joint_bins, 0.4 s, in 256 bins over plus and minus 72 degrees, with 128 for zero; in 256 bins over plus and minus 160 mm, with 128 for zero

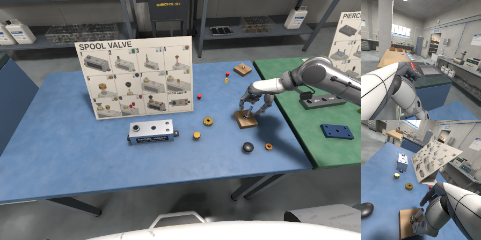R joints 21 75 -26 120 98 -57 -21, 513 -324 74, -11 11 -99, 52 86 4, 30, tips 13 19 134, 16 82 136, 7 47 80, -11 44 71. L joints -30 81 58 144 -135 98 -57, 412 513 331, 75 6 -66, -7 -98 -18, 104, tips 9 10 133, 25 -112 135, 6 -113 135, -11 -113 131. Torso joints 739. Base. Head -6 54. Camera 125 -7 578, 58 -6 -81, -10 -100 0

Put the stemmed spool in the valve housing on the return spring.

128 128 128 128 128 128 128 74 128 128 128 128 128 128 128 128 128 128 128 128 128 128 128 128 128 128 128 255 128 128 128 128 128 128 128 128 128 128 128 128 128 128 128 128 128 128
